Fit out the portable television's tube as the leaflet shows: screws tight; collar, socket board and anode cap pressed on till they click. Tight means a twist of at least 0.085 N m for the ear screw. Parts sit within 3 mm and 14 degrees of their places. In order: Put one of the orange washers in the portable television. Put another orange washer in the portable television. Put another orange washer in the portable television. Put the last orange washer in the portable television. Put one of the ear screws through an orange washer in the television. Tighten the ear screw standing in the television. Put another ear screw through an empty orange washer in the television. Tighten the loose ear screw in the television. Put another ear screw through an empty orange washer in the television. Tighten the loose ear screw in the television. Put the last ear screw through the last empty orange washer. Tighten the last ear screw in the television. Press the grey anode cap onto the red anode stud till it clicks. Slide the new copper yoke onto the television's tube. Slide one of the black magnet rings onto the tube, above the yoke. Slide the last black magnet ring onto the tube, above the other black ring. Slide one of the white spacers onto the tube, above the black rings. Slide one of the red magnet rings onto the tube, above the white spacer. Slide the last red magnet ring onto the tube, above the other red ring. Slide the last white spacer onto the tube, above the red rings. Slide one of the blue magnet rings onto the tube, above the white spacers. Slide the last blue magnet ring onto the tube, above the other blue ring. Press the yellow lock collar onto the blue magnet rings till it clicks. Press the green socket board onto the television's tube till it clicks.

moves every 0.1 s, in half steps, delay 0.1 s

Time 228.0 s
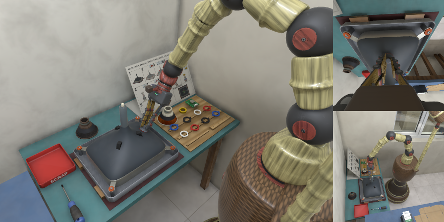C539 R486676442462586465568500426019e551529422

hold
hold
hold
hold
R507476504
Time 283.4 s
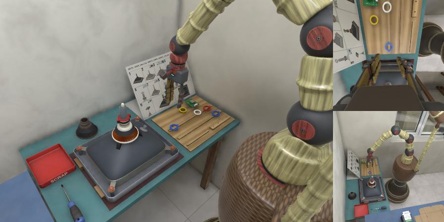C539 R523665475500600499569499427053e564516419

R586536573503498499500
R586536573
R586536573
R584538571
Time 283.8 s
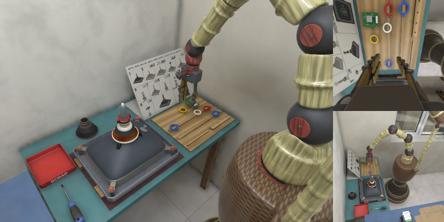C539 R539672488499600499569500428053e570522430

R584538571
R584538571
R584536571503498499500
R581538569
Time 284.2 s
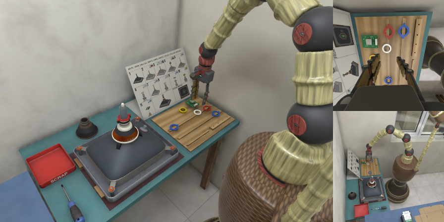C539 R556680502499600499569500428053e578530441

R567544557
R550548541
R524542521
R507530507
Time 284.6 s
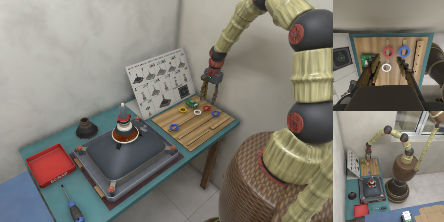C539 R569690513499600499570500429053e584539450

R498514499
R499504497
hold
R501496498501500498500
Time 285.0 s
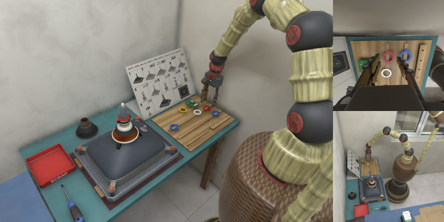C539 R570693514499600500570500429053e583541451

hold
hold
hold
hold
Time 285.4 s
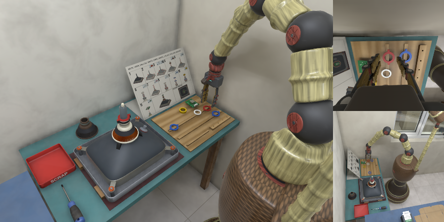C539 R570693514500600500570500429053e583540450

R498496496
hold
R498496496
hold
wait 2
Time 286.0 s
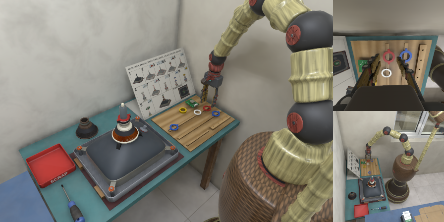C539 R569693513500600500570500429053e583540450

R499516497
R501534496
R501538496
R500524500
R499510497
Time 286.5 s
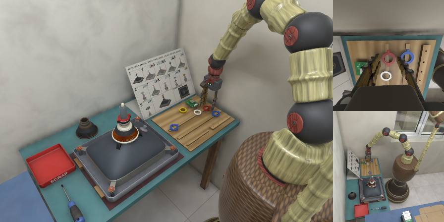C539 R569700513500600500570500429053e582545453

hold
hold
R501496498500500500482
R501498498
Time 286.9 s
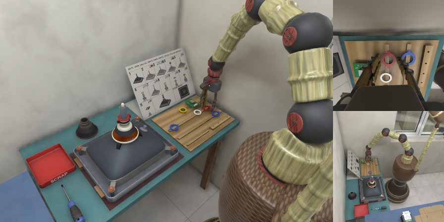C539 R569701513500600500570500429053e582546453

hold
hold
hold
hold
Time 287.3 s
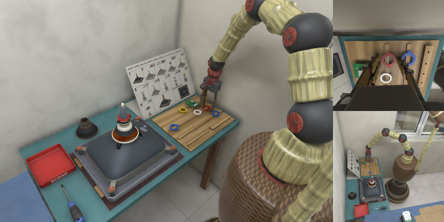C539 R569701513500600500570500429049e582546453

hold
hold
hold
hold
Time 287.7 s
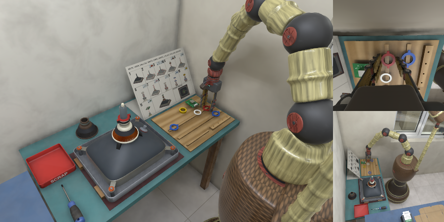C539 R569701513500600500570500429044e582546453

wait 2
R499476497
R494456491
R475434476
R453428456
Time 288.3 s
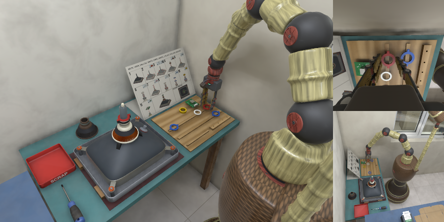C539 R568696512500600500570500429044e582540450

R435428442
R428436435
R427442434
R427442434
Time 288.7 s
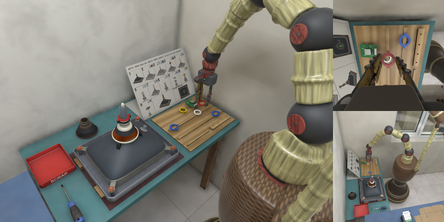C539 R553681499501600501570500429044e575528438

R425442432
R425440432
R425440432
R425442432
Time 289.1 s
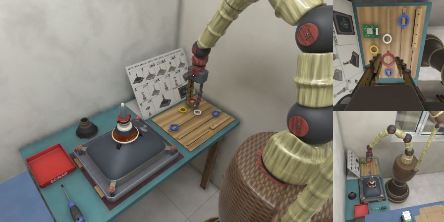C539 R540671488501600501570500429044e569519426

R425442432
R425442432
R425440432
R425440432
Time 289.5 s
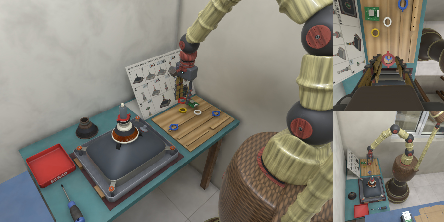C539 R524659475501600501570500429044e565512414

R425440435
R427442434
R425442435
R427442434
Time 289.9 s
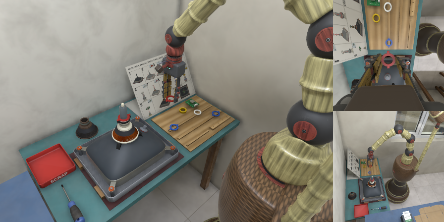C539 R507646460501600501570500429044e562506404

R427440434
R425440435
R425440435
R425442435
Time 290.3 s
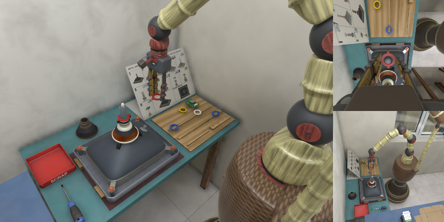C539 R493636448501600501570500428044e559503395

R425442435498500503500
R427446434
R425448432
R427458434
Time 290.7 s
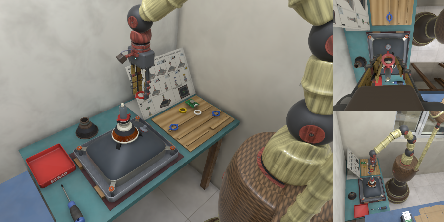C539 R478625435500600501570500428044e556502389

R434480444
R450506456
R474522475
R493522493
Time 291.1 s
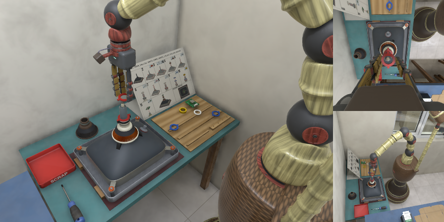C539 R465623424500600501570500429044e550504386

R504512501
hold
R503496499500500500500
R503498499
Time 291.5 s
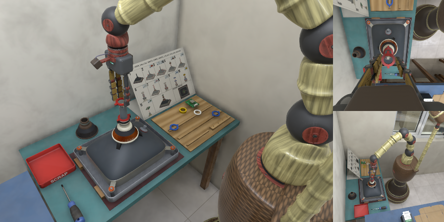C539 R464626424500600500570500428044e549505387

R503500499
R503510502
R505522503
R506534502
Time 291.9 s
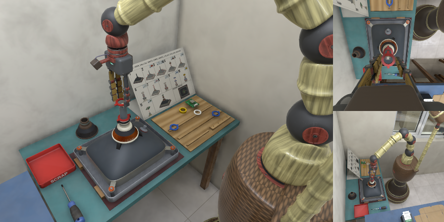C539 R464628424500600500570500428044e548506387

R504538501
R503546499
R503554499
R501548498
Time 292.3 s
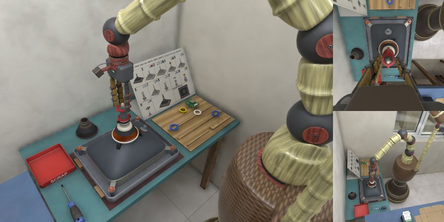C539 R465637424500600500570500428044e544509389

R501534498
R503520499
R504514498499502502510
R501506498500502500509
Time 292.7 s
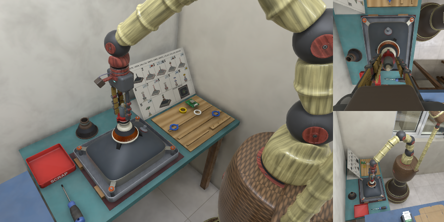C539 R465644424500600500570500428044e542512390

hold
hold
hold
R504498501
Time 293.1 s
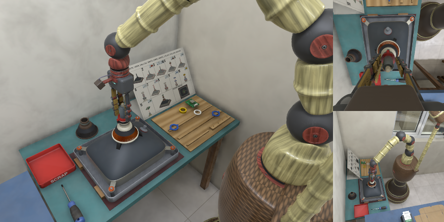C539 R464645424500600500569500428052e542512390

hold
hold
hold
hold
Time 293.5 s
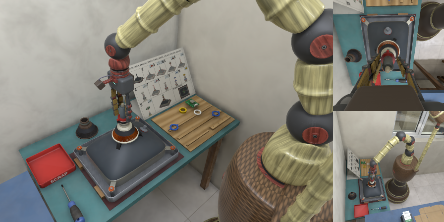C539 R465645424500600500569500428053e542512390

hold
hold
R505496503
hold
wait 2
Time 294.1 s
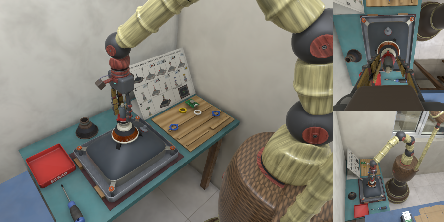C539 R465645424500600500569500428053e542512390

R517488511
R533482527
R556484552
R575496572
R584510579
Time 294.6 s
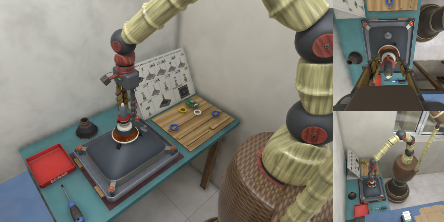C539 R473643431500600500569500428053e548509394

R583520578500502500495
R583532573
R583538570503504499500
R581542569
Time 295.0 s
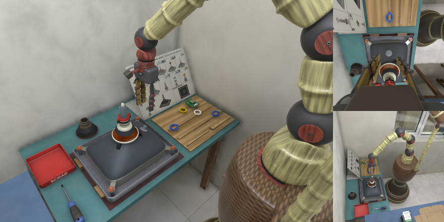C539 R491650448500600499568500427053e554510401

R580542571503504499500
R583544570501504498500
R583544570501504498500
R581544569503504499500
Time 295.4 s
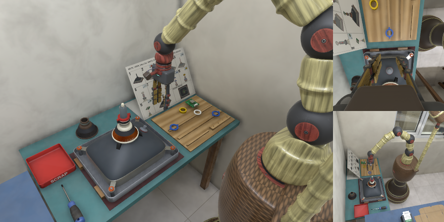C539 R506658461500600499566500425048e558513411

R582544568503504499500
R582544568503504499500
R581544569501504498500
R580544571501504498500
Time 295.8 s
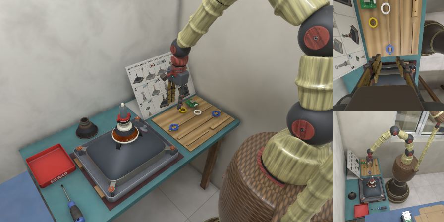C539 R522668475500600499564500423048e563518422

R580544571
R581544569503504499500
R581544566503504499500
R581544566503504499500
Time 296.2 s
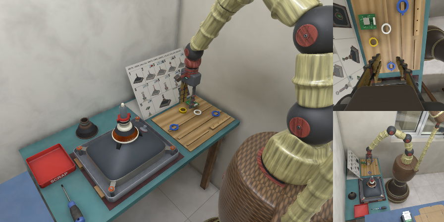C539 R539677489500600499562500421048e569526433

R576546566503504499500
R561550553
R543552536501502498500
R522542517
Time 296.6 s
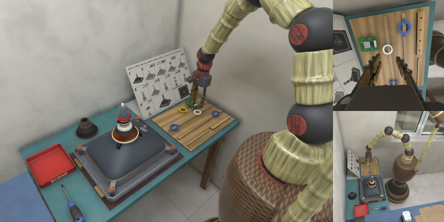C539 R553688502499600499560500420048e574535443

R507528504
R499514497
R499502497503500499500
R500496500
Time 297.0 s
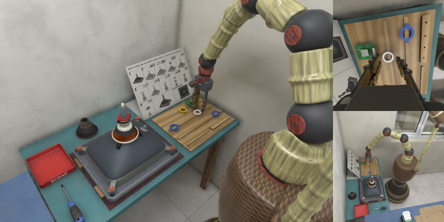C539 R555694503500600499560499420048e574538446

hold
hold
hold
R498496496
hold
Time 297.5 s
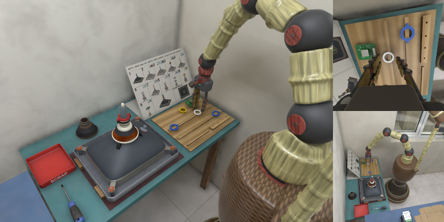C539 R554694503500600500560500420048e574538445

R498496496
hold
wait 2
R501514498
R501530498
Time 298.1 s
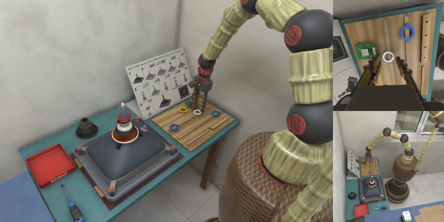C539 R554694503500600500560500420048e574539446

R499536497
R498526499
R499512497
hold
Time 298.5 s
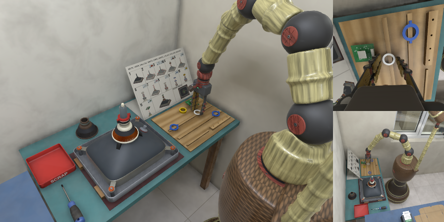C539 R554701503500600499560499420048e573544448

hold
R501496498500500500484
hold
hold
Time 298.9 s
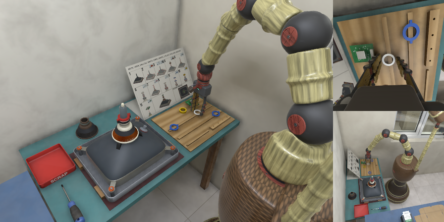C539 R554701503500600500560500420048e573544448

hold
hold
hold
hold
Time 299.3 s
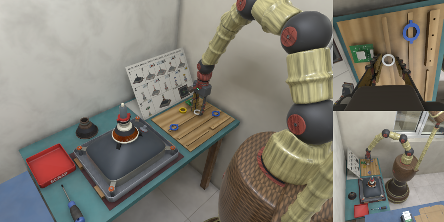C539 R554701503500600500560500420041e573544448

hold
hold
hold
R499474494
R494452491
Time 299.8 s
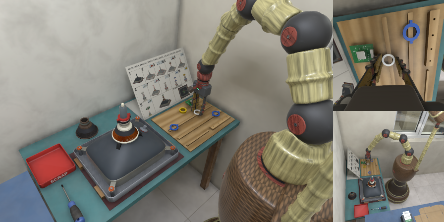C539 R554701503500600499560499420041e573543448

R474428475
R452422453500498500500
R435422439
R428428432
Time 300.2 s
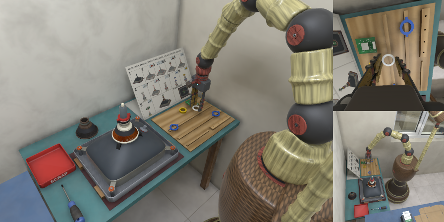C539 R546685495500600501561501420041e570531438

R426432431497498501500
R425432432497496501500
R426432431
R426432431
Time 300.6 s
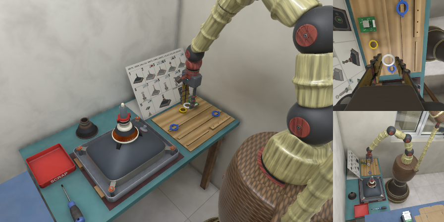C539 R532674484500600501562500421041e565520425

R426430431499498502500
R426432431
R426430431497498501500
R428432432497498501500
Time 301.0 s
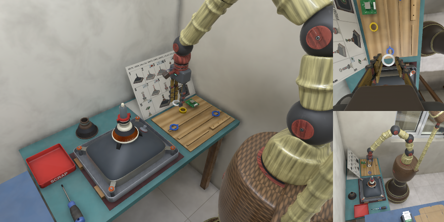C539 R517660470500600501563501422041e562512412

R427432434497496501500
R427432434
R425430432497498501500
R428430432497498501500
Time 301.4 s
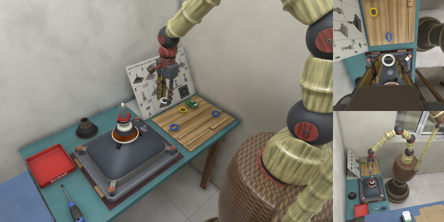C539 R502646457500600501564500423041e560506401

R428432432
R427430434499498502500
R427432434499496502500
R425434432
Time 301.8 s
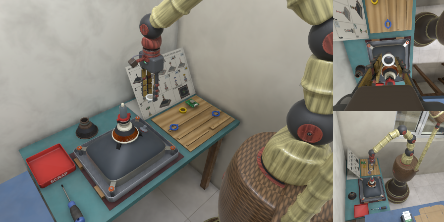C539 R486633443500600501565501424041e558503393

R423440431497498501500
R423450431497498501500
R433474438
R447500450499498502500
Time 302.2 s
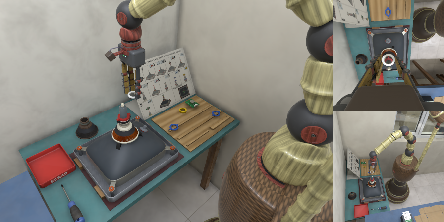C539 R470622429500600501567500426041e553503387

R471520471
R491524489
R503514499
hold
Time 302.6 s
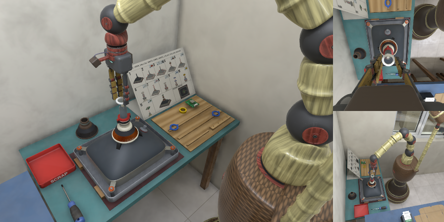C539 R464626424500600500567500426041e549505387

hold
hold
hold
hold
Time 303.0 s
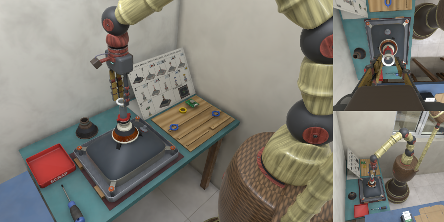C539 R464626424500600500567500426041e549505387

R505498503
hold
hold
R504496501
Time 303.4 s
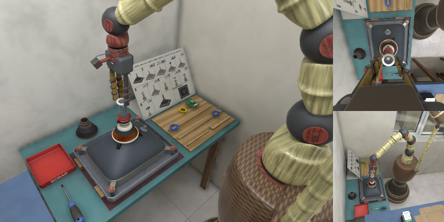C539 R465626424500600500567500426041e549505387

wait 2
R503510499
R503524502
R503534502
R502536501
